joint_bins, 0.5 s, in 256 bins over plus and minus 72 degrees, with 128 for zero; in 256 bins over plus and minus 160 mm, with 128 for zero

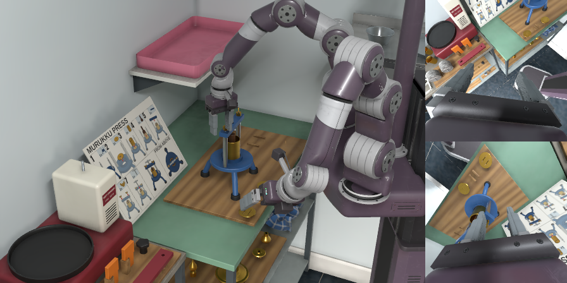R joints 13 9 41 92 -1 38 48, 414 -272 284, 1 -1 -100, 87 50 0, 47. L joints 45 1 27 128 60 51 8, 326 241 350, 40 -55 -73, -91 -31 -27, 94. Torso joints 842. Base. Camera 472 1498 1269, -1 -86 -50, -100 2 0

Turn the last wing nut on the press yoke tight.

135 139 123 116 128 134 104 125 128 128 128 128 128 128 128 255 128 128 128 128
